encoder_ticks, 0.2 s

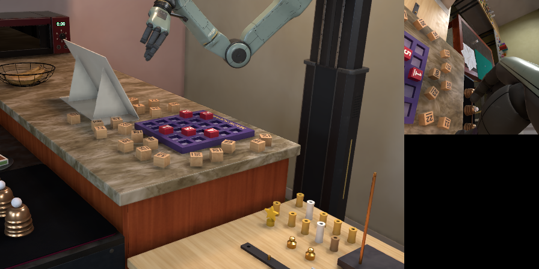R joints 29 38 99 42 -105 -75, 693 -179 262, 42 -16 -89, 48 87 7, 34, tips 19 19 149, 19 93 150, 8 53 90, -14 48 80. Torso joints 776. Base. Camera 1623 1278 585, -59 -73 -33, -78 62 4
2374,2480,3180,2525,855,1200,34,19,19,149,19,93,150,8,53,90,-14,48,80,776,0,0,2048

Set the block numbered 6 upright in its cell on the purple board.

2378,2464,3194,2508,857,1228,29,19,24,149,19,89,150,8,53,90,-14,49,80,776,0,0,2048
